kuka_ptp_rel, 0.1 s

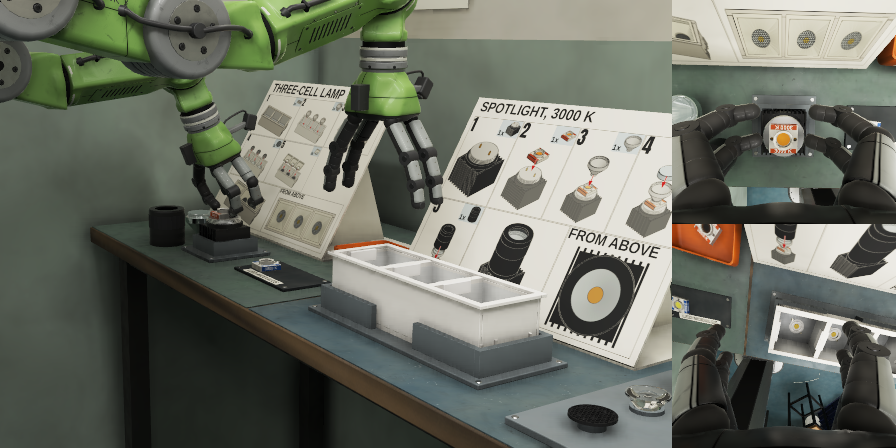R joints -4 -20 85 43 132 134 -145, 502 -159 161, 4 3 -100, 17 -98 -3, 126, tips 18 -74 147, 18 74 147, -18 74 147, -18 -74 147. L joints 7 -35 76 55 30 -89 105, 519 233 71, 37 -2 -93, -7 -100 0, 48, tips 19 32 131, 18 -32 131, -18 -32 131, -18 31 131. Torso joints 764. Camera -249 -1058 346, 59 78 -20, 80 -60 1

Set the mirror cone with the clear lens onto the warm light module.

R: PTP_REL {A1 0.01, A2 -0.07, A3 0.04, A4 0.05, A5 0.00, A6 0.00, A7 -0.01}
L: PTP_REL {A1 -0.01, A2 -0.53, A3 0.83, A4 0.39, A5 0.32, A6 -0.86, A7 0.40}
L: GRIP(51.5)
L: SET_thumb({thumb_x 0.0, thumb_y 3.8, thumb_z 3.8})
L: SET_index({index_x 0.0, index_y -3.3, index_z 5.1})
L: SET_middle({middle_x 0.0, middle_y -4.1, middle_z 5.5})
L: SET_ring({ring_x 0.0, ring_y 3.6, ring_z 4.8})
